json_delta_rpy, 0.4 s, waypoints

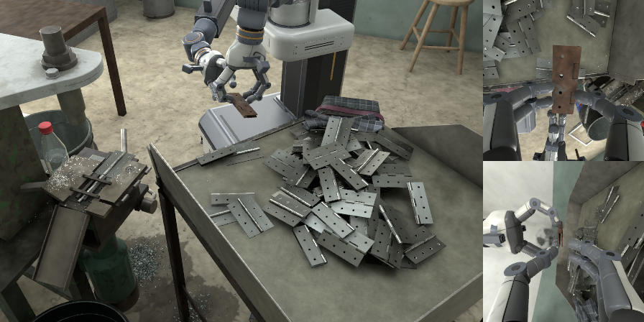R 422 543 158, -2 100 -2, 24 -1 -97, 15, tips 0 -17 145, 12 16 147, -12 16 146. L 429 613 166, 18 4 -98, 98 4 18, 28, tips 0 24 131, 12 -21 131, -12 -21 131. Camera 778 1414 731, -31 -70 -65, -91 40 0

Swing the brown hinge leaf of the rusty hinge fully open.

{"right": {"position": {"x": 3.9, "y": 8.6, "z": -8.4}, "rotation": {"roll": 0.0, "pitch": 0.7, "yaw": 0.4}, "thumb": {"thumb_x": 0.0, "thumb_y": 0.0, "thumb_z": 0.1}, "index": {"index_x": 0.0, "index_y": -0.1, "index_z": 0.0}, "middle": {"middle_x": 0.0, "middle_y": -0.1, "middle_z": -0.2}}, "left": {"position": {"x": -0.1, "y": 0.0, "z": 0.4}, "grip": 0.10, "thumb": {"thumb_x": 0.0, "thumb_y": -19.9, "thumb_z": -13.0}, "index": {"index_x": 0.0, "index_y": 16.1, "index_z": -8.1}, "middle": {"middle_x": 0.0, "middle_y": 16.3, "middle_z": -7.4}}}
